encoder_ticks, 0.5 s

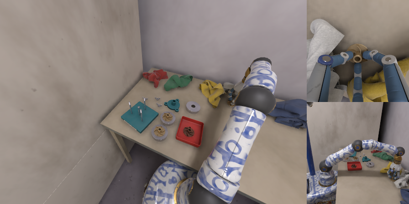R joints 24 46 -8 53 5 80 -119, 586 -276 27, 0 -1 -100, 3 100 -1, 25, tips 0 -21 146, 18 10 146, -17 10 146. Torso joints 350. Base. Camera 18 163 554, 67 10 -73, 15 -99 0
2320,2577,1959,2654,2109,2962,698,25,0,-21,146,18,10,146,-17,10,146,350,0,0,2048

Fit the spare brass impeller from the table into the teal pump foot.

2319,2577,1958,2659,2110,2956,702,22,0,-22,147,19,11,147,-11,7,147,349,0,0,2048
